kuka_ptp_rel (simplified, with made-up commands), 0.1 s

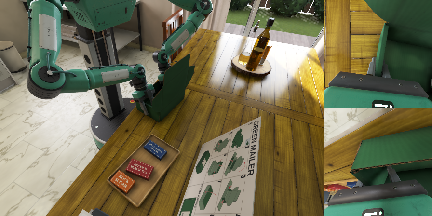R joints 56 37 -103 113 23 -76 92, 481 -136 34, 45 -5 -89, 0 100 -6, 52. L joints 68 25 -118 110 27 -72 111, 469 76 24, 44 1 -90, 4 -100 1, 13. Torso joints 729. Base. Camera 932 -603 688, -44 55 -70, 77 63 1

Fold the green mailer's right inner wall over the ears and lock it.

R: GRIP(52.1)
